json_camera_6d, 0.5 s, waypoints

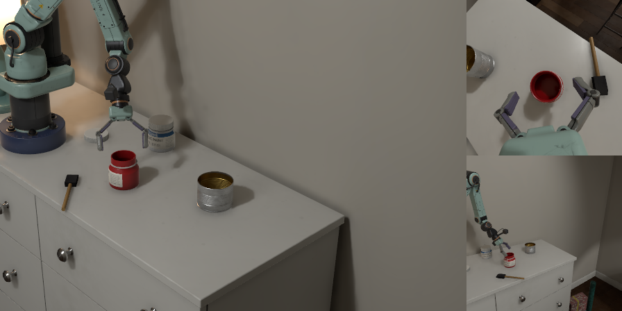R -258 -14 1827, 9 99 -13, -98 6 -18, 92. Camera 936, 3 -88 -46
{"arm": {"position": [-0.258, -0.014, 1.827], "rotation": [0.166, -0.146, -0.975, -0.982, 0.061, -0.176], "gripper": 0.092}}

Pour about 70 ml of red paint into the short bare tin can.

{"arm": {"position": [-0.258, 0.009, 1.834], "rotation": [0.165, -0.147, -0.975, -0.983, 0.061, -0.175], "gripper": 0.092}}
